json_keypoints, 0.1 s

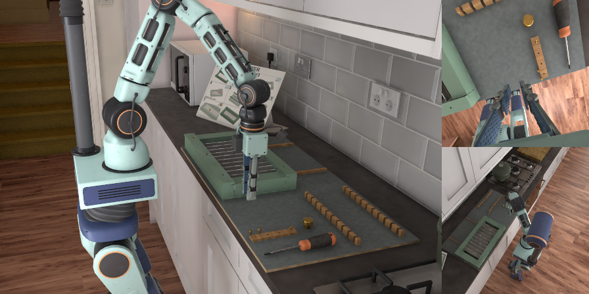R 336 -218 110, -1 1 -100, -7 -100 -1, 25. Base. Camera -135 -1335 712, 30 88 -36, 95 -32 1
{"arm": {"points": [336.7, -219.0, 229.7, 337.3, -195.2, 109.9, 334.0, -240.3, 109.5]}, "base": [0.0, 0.0, 0.000]}

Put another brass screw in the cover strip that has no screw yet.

{"arm": {"points": [336.8, -272.3, 222.7, 332.8, -249.9, 102.7, 338.9, -294.7, 102.7]}, "base": [-0.1, -0.1, 0.000]}
